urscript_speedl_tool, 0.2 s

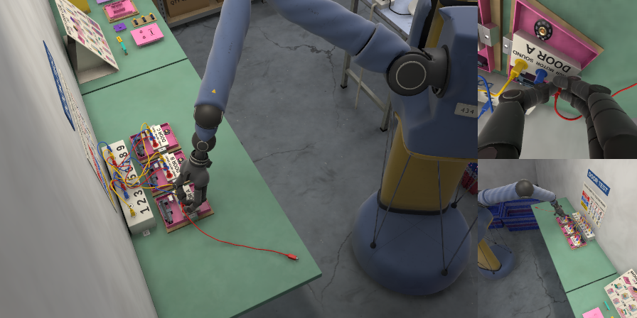R -288 1309 868, -35 89 -30, 76 8 -64, 0, tips 0 -10 172, 15 1 170, -15 15 176. Base. Camera 1375, -6 78 63, 100 8 0

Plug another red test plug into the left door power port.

speedl(in_tool([0.011, -0.001, 0.014, 0.00, 0.00, 0.00]), a=5)
rq_move(255)
set_thumb([0.000, 0.000, 0.000])
set_index([0.000, 0.000, 0.000])
set_middle([0.000, 0.000, 0.000])
set_base([0.000, 0.000, 0.00])
